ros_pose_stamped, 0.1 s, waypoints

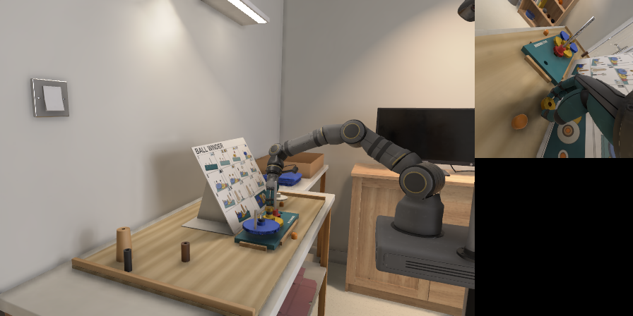R 552 -34 30, 0 0 -100, 1 100 0, 19, tips 13 23 104, 20 56 105, 6 54 105. Base. Camera 210 1097 391, 39 -91 -15, -92 -40 1
pose: {position: {x: 0.5524, y: -0.0343, z: 0.0303}, orientation: {x: 0.007, y: 1.000, z: 0.002, w: 0.002}}
gripper: {position: 0.0195}
thumb: {thumb_x: 0.0129, thumb_y: 0.0228, thumb_z: 0.1042}
index: {index_x: 0.0199, index_y: 0.0555, index_z: 0.1050}
middle: {middle_x: 0.0057, middle_y: 0.0542, middle_z: 0.1050}
base: {forward: 0.0000, left: 0.0000, turn_left: 0.000}

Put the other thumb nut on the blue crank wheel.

pose: {position: {x: 0.5576, y: -0.0213, z: 0.0443}, orientation: {x: 0.007, y: 1.000, z: 0.003, w: 0.002}}
gripper: {position: 0.0053}
thumb: {thumb_x: 0.0139, thumb_y: 0.0386, thumb_z: 0.0994}
index: {index_x: 0.0187, index_y: 0.0471, index_z: 0.1024}
middle: {middle_x: 0.0053, middle_y: 0.0459, middle_z: 0.1020}
base: {forward: -0.0001, left: -0.0007, turn_left: 0.000}
